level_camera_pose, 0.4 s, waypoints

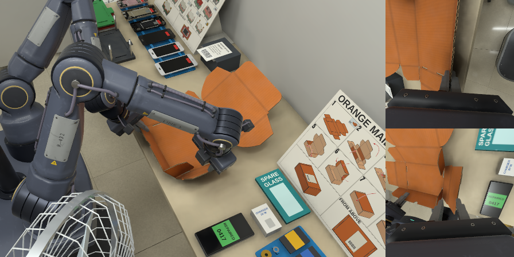R 63 819 588, -11 95 29, 61 29 -74, 30. L -130 941 800, 48 85 24, -75 53 -39, 3. Base. Camera 977, 2 76 65, 100 -3 0
R516705397489595529561529426030 L467735450548585524425553461003 B500500500

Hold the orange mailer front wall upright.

R502702397511598518589498455030 L467736450547585524425553461000
